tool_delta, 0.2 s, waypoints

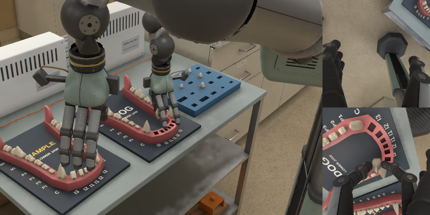R 31 769 1186, 0 100 1, 44 1 -90, 15, tips 0 -16 145, 23 93 136, 0 16 147, -23 93 137. L -107 479 641, 0 100 0, 18 0 98, 126, tips 0 76 145, 23 -74 147, 0 -74 147, -23 -74 147. Base. Camera 882, 3 54 84, 100 -5 0

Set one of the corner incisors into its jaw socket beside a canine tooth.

R481528519501500504485t500503499i500500500m500496498r500500500 L500499500 B500500500
